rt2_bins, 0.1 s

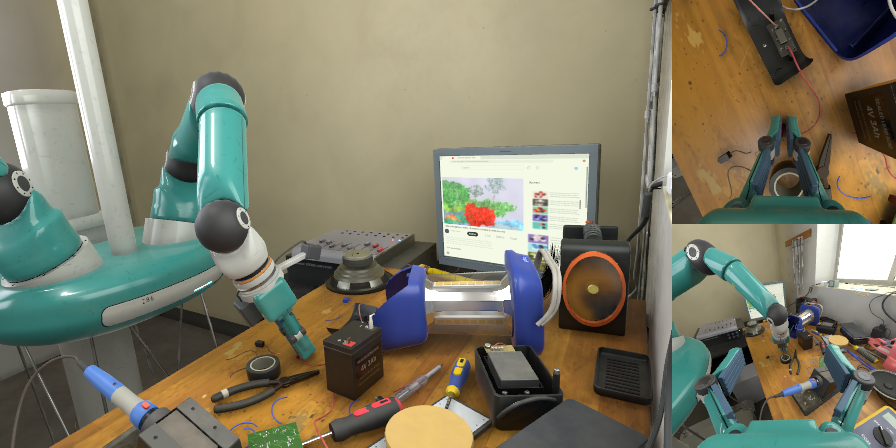R 419 -331 1024, 42 90 -7, 90 -43 -6, 96. L 540 -7 768, 17 37 -91, 91 -41 0, 6. Camera 954 -471 1101, -56 80 -23, 83 56 -9

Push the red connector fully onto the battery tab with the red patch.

0 128 128 128 128 128 128 0 129 128 137 128 128 116 237
